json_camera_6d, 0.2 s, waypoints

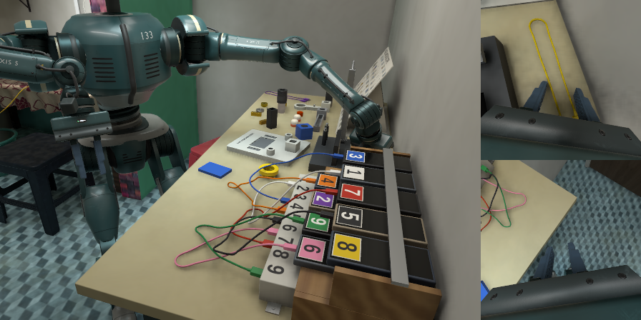R -316 24 757, 19 98 8, -87 21 -44, 28. L 415 2 1086, 40 59 70, 67 34 -66, 52. Base. Camera 503, 1 -89 -45
{"right": {"position": [-0.316, 0.024, 0.757], "rotation": [0.446, -0.013, -0.895, -0.874, 0.209, -0.439], "gripper": 0.028}, "left": {"position": [0.415, 0.002, 1.086], "rotation": [0.624, -0.737, 0.259, 0.672, 0.337, -0.660], "gripper": 0.052}, "base": [0.000, 0.000, 0.000]}

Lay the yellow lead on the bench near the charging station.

{"right": {"position": [-0.317, 0.024, 0.757], "rotation": [0.446, -0.013, -0.895, -0.874, 0.209, -0.439], "gripper": 0.028}, "left": {"position": [0.415, 0.006, 1.089], "rotation": [0.624, -0.737, 0.260, 0.671, 0.336, -0.660], "gripper": 0.052}, "base": [0.000, 0.000, 0.000]}
